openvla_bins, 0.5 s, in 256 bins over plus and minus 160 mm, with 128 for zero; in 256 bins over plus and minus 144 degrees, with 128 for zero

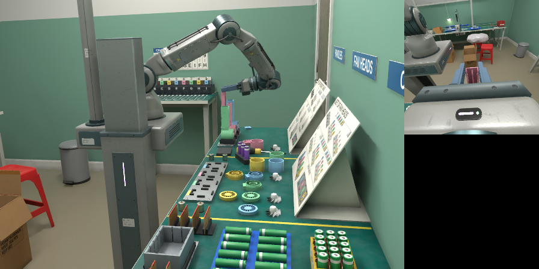R 104 -211 1803, -96 15 25, 21 -25 95, 30. Base. Camera 1285, -4 -97 -24

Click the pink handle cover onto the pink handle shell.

136 147 132 127 129 127 1 128 128 128
